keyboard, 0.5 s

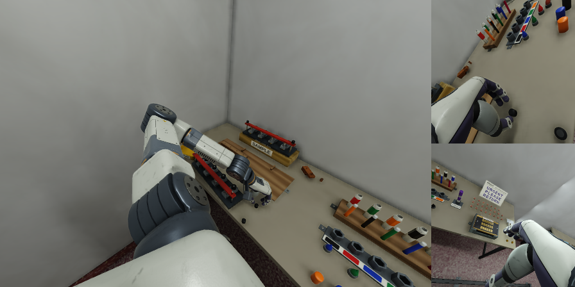R 460 174 -432, 0 100 0, 92 0 40, 96, tips 15 -12 123, 21 106 124, 4 106 125, -13 107 122, -28 104 102. L 185 571 357, 0 100 0, -100 0 -1, 28, tips 15 -25 124, 24 -68 126, 6 -68 125, -10 -41 66, -21 -39 60. Base. Head 67 36. Camera 608, 0 59 81, 100 0 0

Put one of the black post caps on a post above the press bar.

L> a1 f24 w1 k1 x11 thumb 0 -4 0 index 0 6 0 middle 0 5 0
